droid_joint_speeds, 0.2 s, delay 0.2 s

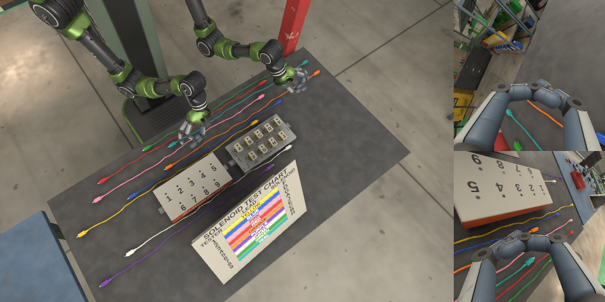R joints -31 20 106 -19 -102 111, 587 -90 933, 38 -70 -61, -31 -71 63, 1, tips 0 -19 146, 12 -21 98, -12 18 147. L joints 16 17 107 -1 -90 67, 638 467 933, 44 75 -48, 30 -63 -71, 0, tips 0 19 146, 12 22 98, -12 -18 146. Torso joints 538. Base. Camera 1035 -244 1979, -30 23 -93, 58 81 1

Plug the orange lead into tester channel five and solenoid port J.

[0.02, -0.08, -0.14, -0.41, 0.24, 0.49, 1.00, 0.000, 0.000, 0.000, 0.000, 0.000, 0.000, 0.000, 0.000, 0.000, 0.13, -0.07, -0.08, -0.19, 0.45, 0.55, 1.00, 0.000, 0.000, 0.000, 0.000, 0.000, 0.000, 0.000, 0.000, 0.000, 0.000, 0.000, 0.000, 0.00]
